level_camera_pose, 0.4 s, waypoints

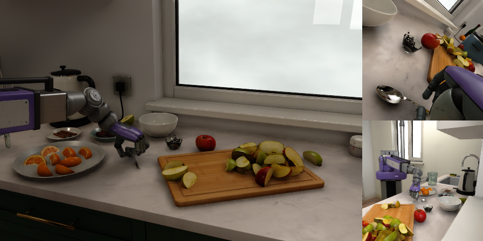R -151 456 987, 7 100 -1, 99 -7 10, 1, tips 18 33 104, 18 63 104, 6 36 87, -9 32 78, -18 32 70. Camera 470, 0 32 95, 100 0 0
R462614497507600499599493510001t500500500i500500500m500500500r500500500l500500500

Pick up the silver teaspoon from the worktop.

R463617497502600501596498529002t500499500r500500499l500501501
